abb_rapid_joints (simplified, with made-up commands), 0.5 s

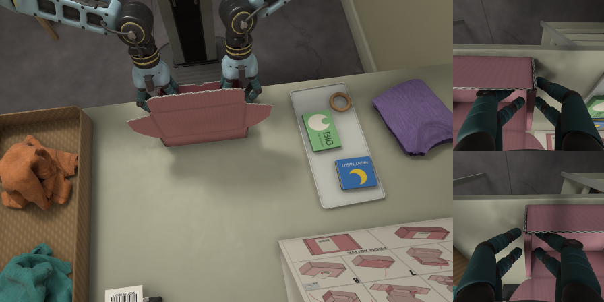R joints 89 29 -110 105 62 -67 -5, 486 -71 831, 33 0 -94, 0 100 0, 20, tips 18 -18 132, 19 18 131, -19 17 131, -19 -18 132. L joints 89 40 -113 111 59 -64 -9, 486 136 822, 34 0 -94, 0 100 0, 13, tips 19 16 130, 19 -13 130, -19 -14 130, -19 16 131. Torso joints 674. Base. Camera 865 67 1507, -33 2 -94, 12 99 -2
T_ROB_R: MoveAbsJ [88.5,28.7,-110.1,105.2,62.1,-67.4,-4.6], v10, fine, tool0;
T_ROB_R: g_MoveTo 20.1;
T_ROB_R: Set_thumb [18.5,-18.4,131.7];
T_ROB_R: Set_index [18.6,17.9,131.4];
T_ROB_R: Set_middle [-18.6,17.3,131.0];
T_ROB_R: Set_ring [-18.6,-18.3,131.6];
T_ROB_L: MoveAbsJ [89.0,40.5,-112.8,110.7,59.1,-63.9,-8.8], v10, fine, tool0;
T_ROB_L: g_MoveTo 13.2;
T_ROB_L: Set_thumb [18.8,16.2,130.2];
T_ROB_L: Set_index [18.6,-13.1,130.2];
T_ROB_L: Set_middle [-18.6,-13.5,130.2];
T_ROB_L: Set_ring [-18.6,15.8,130.6];
Set_torso [673.5];
Set_base [0.0,0.0,0.0];

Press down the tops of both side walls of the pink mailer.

T_ROB_R: MoveAbsJ [89.7,25.9,-104.2,92.3,82.5,-73.1,-21.5], v150, fine, tool0;
T_ROB_R: g_MoveTo 18.7;
T_ROB_R: Set_thumb [18.5,-17.4,130.7];
T_ROB_R: Set_index [18.6,17.9,131.3];
T_ROB_R: Set_middle [-18.6,17.6,131.0];
T_ROB_R: Set_ring [-18.6,-18.1,131.5];
T_ROB_L: MoveAbsJ [91.6,36.7,-107.3,98.0,82.2,-70.7,-26.5], v150, fine, tool0;
T_ROB_L: g_MoveTo 18.2;
T_ROB_L: Set_thumb [18.8,17.2,131.2];
T_ROB_L: Set_index [18.6,-17.0,130.6];
T_ROB_L: Set_middle [-18.6,-17.0,131.2];
T_ROB_L: Set_ring [-18.6,17.2,131.2];
